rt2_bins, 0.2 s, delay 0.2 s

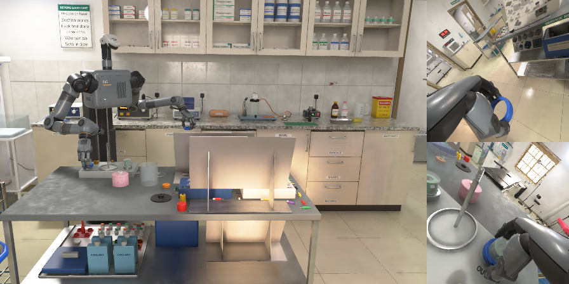R 435 -381 68, -1 0 -100, 79 -62 0, 63, tips 16 7 124, 27 86 125, 6 86 125, -13 40 66. L 240 545 113, -1 0 -100, -99 -16 1, 50, tips 17 -13 123, 27 -80 124, 6 -79 124, -14 -43 56. Base. Camera 2199 -1277 656, -66 71 -24, 73 68 2

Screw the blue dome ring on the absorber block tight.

0 128 128 127 128 127 200 88 128 128 128 128 128 128 128 128 128 128 128 128 128 128 128 128 128 128 163 128 128 128 128 128 128 128 128 128 128 128 128 128 128 128
